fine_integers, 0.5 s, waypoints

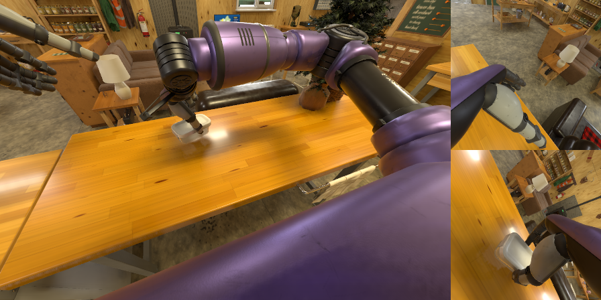R 734 -80 78, 14 -33 -93, 94 34 2, 62, tips 25 19 217, 27 136 219, 12 78 110, -18 75 98, -39 73 89. L 818 254 316, 53 -51 -68, -44 -85 30, 168, tips 26 19 216, 37 -182 218, 7 -183 219, -22 -184 213, -49 -181 180. Camera 164 -28 472, 65 -25 -72, -35 -94 1
73397,-7962,7800,16273,23039,-2750,6216,2508,1880,21742,2704,13598,21914,1181,7835,10963,-1771,7495,9821,-3862,7301,8927,81819,25403,31628,24894,-4422,9203,16800,2641,1869,21615,3683,-18245,21828,702,-18302,21924,-2185,-18390,21278,-4902,-18085,17996

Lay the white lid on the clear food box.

73363,-8016,7103,16274,23030,-2753,4730,2657,4655,21473,2852,10948,21514,1178,7837,10952,-1796,7517,9774,-3727,7220,8970,81843,25407,31604,24900,-4423,9198,16800,2641,1869,21615,3683,-18245,21828,701,-18302,21924,-2185,-18390,21278,-4900,-18085,17995
